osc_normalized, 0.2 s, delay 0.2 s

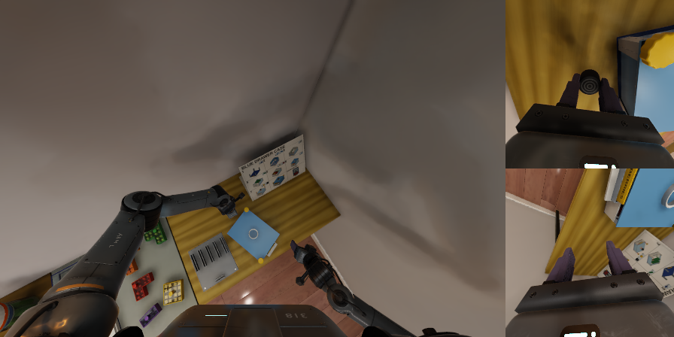R 165 -219 974, 37 8 -93, 31 93 20, 60. L 345 120 862, 1 0 -100, -86 -51 -1, 37. Base. Head 0 69. Camera 216 0 1845, 36 0 -93, 0 -100 0

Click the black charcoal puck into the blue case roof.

[0.000, 0.000, 0.000, 0.000, 0.000, 0.000, -0.27, -0.059, -0.067, 0.283, -0.088, -0.073, 0.124, 1.00, 0.000, 0.000, 0.000, 0.000, 0.000]
